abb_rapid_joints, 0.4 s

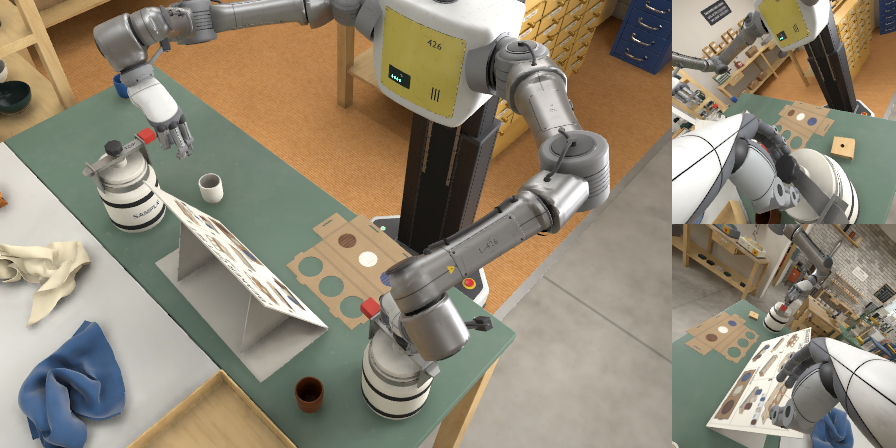R joints 62 58 -28 97 104 -89 -29, 650 -243 1184, 0 1 -100, 18 98 1, 35, tips 14 26 134, 25 77 136, 7 76 136, -11 43 71. L joints 94 62 -96 65 145 -92 -104, 655 364 1100, 0 1 -100, 50 86 1, 47, tips 13 -19 134, 26 -82 135, 7 -83 135, -11 -45 66. Torso joints 774. Base. Camera 1134 614 2046, -48 -42 -77, -65 76 0
T_ROB_R: MoveAbsJ [62.4,58.1,-27.7,96.6,104.4,-89.3,-28.8], vmax, fine, tool0;
T_ROB_R: g_MoveTo 34.7;
T_ROB_R: Set_thumb [14.5,25.6,133.9];
T_ROB_R: Set_index [25.4,76.6,135.9];
T_ROB_R: Set_middle [6.6,76.4,135.6];
T_ROB_R: Set_ring [-10.7,43.3,71.1];
T_ROB_L: MoveAbsJ [93.6,62.5,-95.7,64.5,145.2,-91.7,-104.0], vmax, fine, tool0;
T_ROB_L: g_MoveTo 47.4;
T_ROB_L: Set_thumb [13.4,-19.3,134.2];
T_ROB_L: Set_index [26.0,-82.4,135.0];
T_ROB_L: Set_middle [6.7,-83.4,134.9];
T_ROB_L: Set_ring [-10.9,-45.2,66.4];
Set_torso [774.5];
Set_base [0.0,0.0,0.0];

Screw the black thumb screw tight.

T_ROB_R: MoveAbsJ [62.3,58.0,-27.7,96.4,104.4,-89.3,-28.9], vmax, fine, tool0;
T_ROB_R: g_MoveTo 34.6;
T_ROB_R: Set_thumb [14.3,25.6,133.9];
T_ROB_R: Set_index [26.2,77.2,135.8];
T_ROB_R: Set_ring [-10.7,43.7,70.6];
T_ROB_L: MoveAbsJ [96.7,78.7,-100.4,90.8,138.6,-52.1,-55.2], vmax, fine, tool0;
T_ROB_L: g_MoveTo 45.7;
T_ROB_L: Set_thumb [13.6,-20.1,134.6];
T_ROB_L: Set_index [25.5,-81.4,135.0];
T_ROB_L: Set_middle [6.7,-82.3,135.4];
T_ROB_L: Set_ring [-10.8,-43.6,71.3];
Set_base [0.0,0.1,0.0];
